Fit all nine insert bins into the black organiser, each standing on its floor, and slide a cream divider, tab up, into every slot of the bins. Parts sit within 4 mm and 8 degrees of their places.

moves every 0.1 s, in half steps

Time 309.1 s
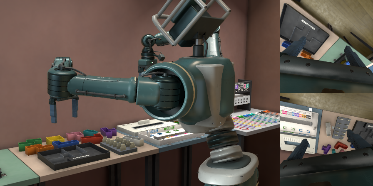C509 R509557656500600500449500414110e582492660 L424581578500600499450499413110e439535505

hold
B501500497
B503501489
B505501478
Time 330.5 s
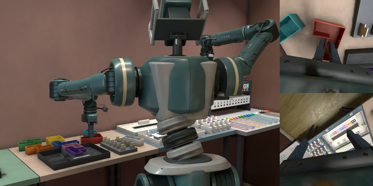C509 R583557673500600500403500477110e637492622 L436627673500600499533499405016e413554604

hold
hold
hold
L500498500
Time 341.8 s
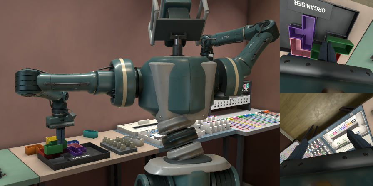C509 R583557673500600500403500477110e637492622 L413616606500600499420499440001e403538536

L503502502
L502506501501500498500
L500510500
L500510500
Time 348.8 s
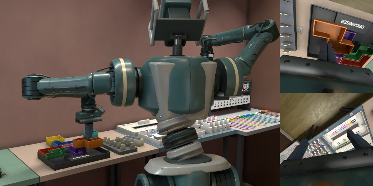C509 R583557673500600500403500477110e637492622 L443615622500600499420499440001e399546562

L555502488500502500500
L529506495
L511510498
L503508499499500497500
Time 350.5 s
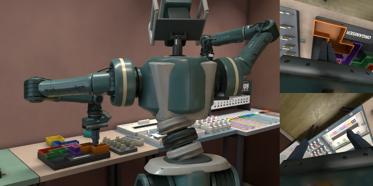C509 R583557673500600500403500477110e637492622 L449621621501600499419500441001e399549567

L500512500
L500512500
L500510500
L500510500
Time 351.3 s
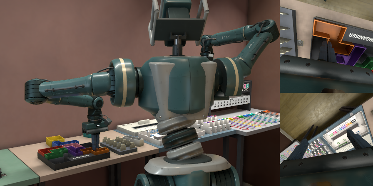C509 R583557673500600500403500477110e637492622 L449626621501600499419500441001e400551568

L500504500
hold
hold
L500502500500500500515
L500498500
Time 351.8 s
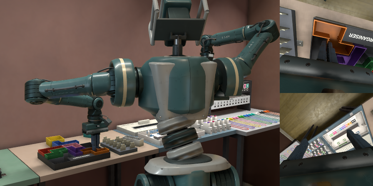C509 R583557673500600500403500477110e637492622 L449626621501600499419500441004e400551568

L500490500
L500478500
L503464502
L507458507500498500500
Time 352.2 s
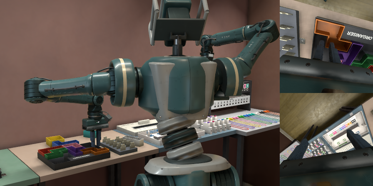C509 R583557673500600500403500477110e637492622 L449621621501600499419500441016e400549567

L520472525500494500500
L539490542500492500500
L555498562500488500500
L566500574500486500500e530520608
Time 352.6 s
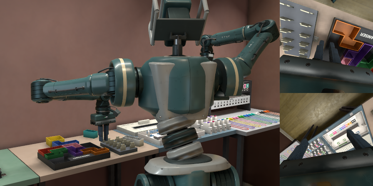C509 R583557673500600500403500477110e637492622 L459618631500600499424500435016e402552579

L570500579500486500500e539516609
L572500580500484500500e547514604
L572500577500484500500
L572500577500484500500
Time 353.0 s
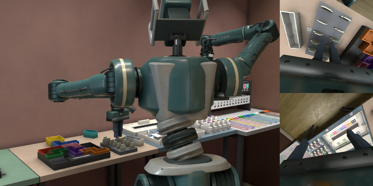C509 R583557673500600500403500477110e637492622 L474618649500600498432499427016e412555602

L570498576500486500500
L563500569502488501500
L547500552503490499500
L529504533501492498500
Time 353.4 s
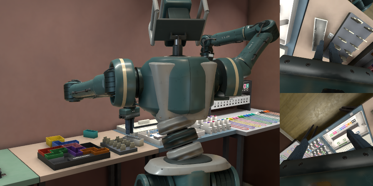C509 R583557673500600500403500477110e637492622 L487618662500600499439499421016e426558617

L512510515
L502516504
L500512500
hold
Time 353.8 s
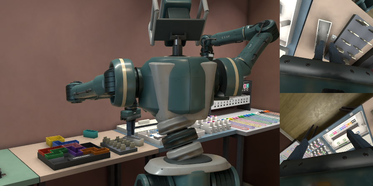C509 R583557673500600500403500477110e637492622 L488621663500600499440499420016e428559618

hold
hold
L498514499
L498528499502500501500
L498532499
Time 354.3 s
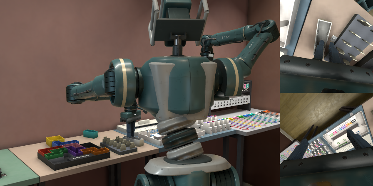C509 R583557673500600500403500477110e637492622 L488624663500600499440499420016e428560618

L501526498
L500514500
L500506500
hold
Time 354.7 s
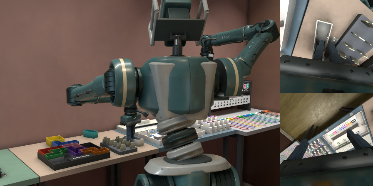C509 R583557673500600500403500477110e637492622 L488627663500600500440500420016e428562618

hold
L500500500500500500484
hold
hold
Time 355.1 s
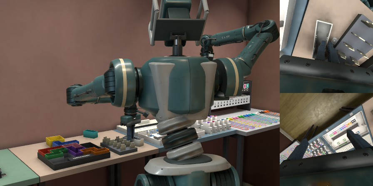C509 R583557673500600500403500477110e637492622 L488627663500600500440500420005e428562618

hold
L500498500
L500490500e497490501
L501478498e498482503
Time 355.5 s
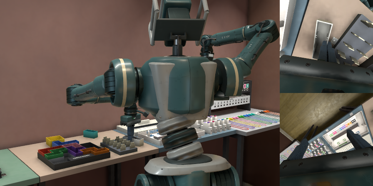C509 R583557673500600500403500477110e637492622 L488627663500600500440500420001e428562618

L499454497
L493436496500502500500
L476440482500506500500
L455458466500508500500
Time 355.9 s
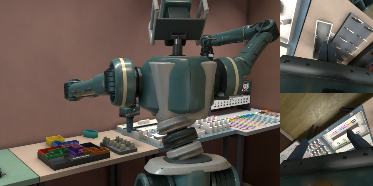C509 R583557673500600500403500477110e637492622 L485615661500600500438500422001e425556616

L437480450498512499500
L423494438498514499500
L416500434500516500500
L416500434500516500500e443478408
